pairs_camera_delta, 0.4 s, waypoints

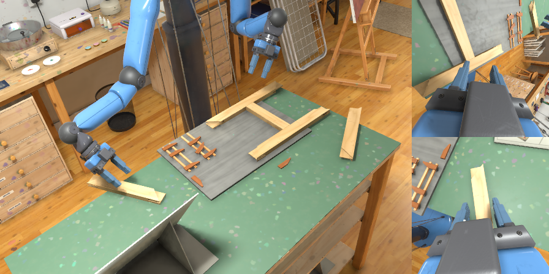R -288 136 1357, 70 67 25, -37 64 -67, 55. L 207 -256 1580, -32 93 19, -91 -24 -33, 49. Base. Camera 1028, -11 -75 -65

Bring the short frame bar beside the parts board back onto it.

R: position x=+19 y=+42 z=+29 | L: position x=+0 y=+0 z=+0 | base forward=+0 left=+0 turn_left=+0.0
